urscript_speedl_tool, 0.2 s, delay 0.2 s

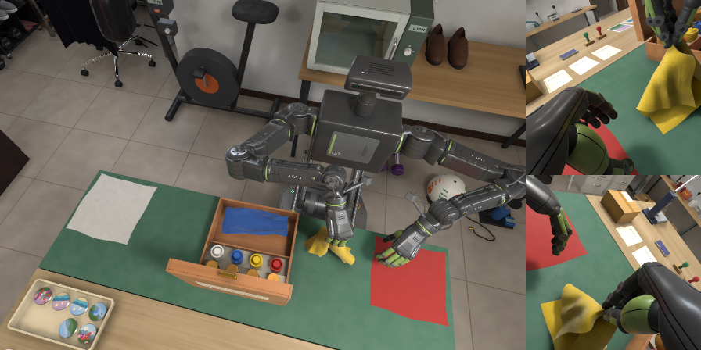R 253 944 373, 0 100 0, 27 0 -96, 0, tips 15 43 125, 21 54 127, 3 51 126, -13 47 121, -28 49 109. L 415 1013 360, -38 92 10, 55 14 82, 58, tips 15 -10 125, 21 -83 125, 4 -83 126, -12 -84 122, -28 -86 109. Base. Camera 1864, 1 84 54, 100 -1 0

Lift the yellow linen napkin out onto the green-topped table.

speedl(in_tool([-0.024, 0.032, -0.107, 0.02, 0.00, 0.07]), a=5) # right
rq_move(255) # right
set_thumb([0.000, 0.000, 0.000]) # right
set_index([0.000, 0.000, 0.000]) # right
set_middle([0.000, 0.000, 0.000]) # right
set_ring([0.000, 0.000, 0.000]) # right
set_little([0.000, 0.000, 0.000]) # right
speedl(in_tool([0.003, -0.032, -0.031, 0.00, 0.51, -0.17]), a=5) # left
rq_move(100) # left
set_thumb([0.000, 0.000, 0.000]) # left
set_index([0.000, 0.000, 0.000]) # left
set_middle([0.000, 0.000, 0.000]) # left
set_ring([0.000, 0.000, 0.000]) # left
set_little([0.000, 0.000, 0.000]) # left
set_base([0.000, 0.000, 0.00])
